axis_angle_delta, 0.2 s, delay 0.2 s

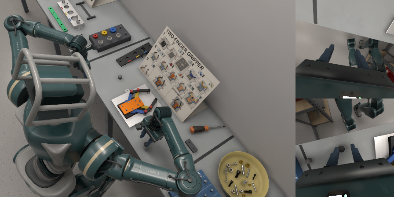R 287 -247 871, -27 7 -96, 26 97 0, 37. L 325 225 906, 0 0 -100, -26 -97 0, 65. Base. Camera -166 -463 1995, 47 27 -84, 65 -75 13

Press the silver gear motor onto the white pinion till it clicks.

right position: -0.4 -1.4 0.0; rotation: -0.18 0.98 -0.03 1.1
left position: 0.0 0.0 0.0
base: 0.0 0.0 0.0
